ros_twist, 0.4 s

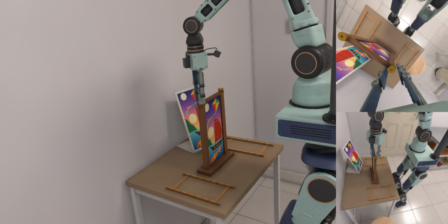R 427 93 339, 0 0 -100, -78 63 0, 32. Base. Camera -257 1105 703, 61 -72 -32, -78 -61 -12

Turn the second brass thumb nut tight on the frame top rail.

twist: {linear: {x: 0.000, y: 0.000, z: 0.030}, angular: {x: 0.00, y: 0.00, z: 0.00}}
gripper: {position: 0.039}
cmd_vel: {linear: {x: 0.000, y: 0.000}, angular: {z: 0.000}}
